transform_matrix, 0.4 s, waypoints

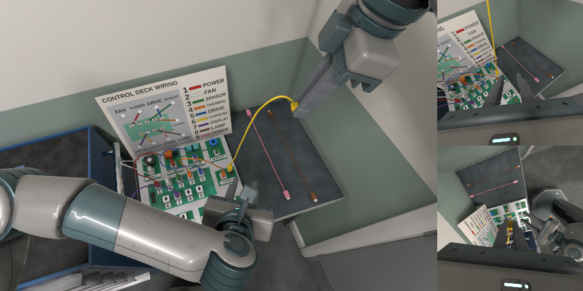R 594 -372 475, 5 24 -97, -98 19 0, 15. L 524 -271 260, 69 -20 -69, -27 -96 0, 37. Base. Camera 335 -225 805, 49 2 -87, -4 -100 -5
right matrix: -0.182 -0.982 0.047 0.594 -0.952 0.188 0.240 -0.372 -0.245 0.000 -0.970 0.475; gripper: 0.015
left matrix: 0.668 -0.274 0.691 0.524 -0.188 -0.962 -0.200 -0.271 0.720 0.004 -0.694 0.260; gripper: 0.037
base: 0.000 0.000 0.000

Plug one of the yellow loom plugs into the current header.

right matrix: -0.211 -0.976 0.055 0.591 -0.943 0.218 0.254 -0.371 -0.259 0.002 -0.966 0.475; gripper: 0.000
left matrix: 0.671 -0.276 0.688 0.525 -0.190 -0.961 -0.200 -0.271 0.717 0.003 -0.697 0.259
base: 0.000 0.000 0.001
